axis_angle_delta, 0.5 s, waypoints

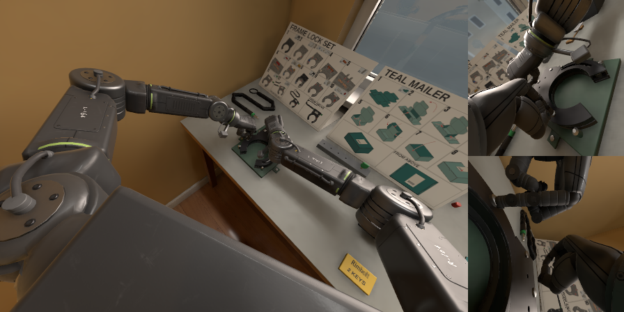R 626 74 838, 69 -10 -72, 59 66 47, 0, tips 14 33 89, 16 42 91, 6 37 57, -8 35 50, -18 34 46. L 536 149 826, 8 -11 -99, -54 83 -14, 0, tips 17 -37 67, 15 -38 104, 5 -37 63, -8 -34 56, -19 -32 50. Base. Camera 113 27 1368, 49 22 -84, 40 -91 0

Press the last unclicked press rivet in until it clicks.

right position: 0.1 0.0 -0.1; rotation: -0.68 0.73 -0.07 0.1; thumb: 0.1 0.1 0.0; index: 0.1 -0.3 -0.2; middle: 0.0 0.0 -0.1; ring: 0.0 0.0 -0.1; little: -0.1 0.0 -0.1
left position: -0.2 0.3 0.7; rotation: 0.52 0.85 -0.09 0.9; thumb: 0.1 0.0 0.0; index: -0.1 -0.5 0.1; middle: 0.0 0.0 0.0; ring: 0.0 0.1 0.1; little: -0.1 0.0 0.1
base: 0.0 0.0 0.0
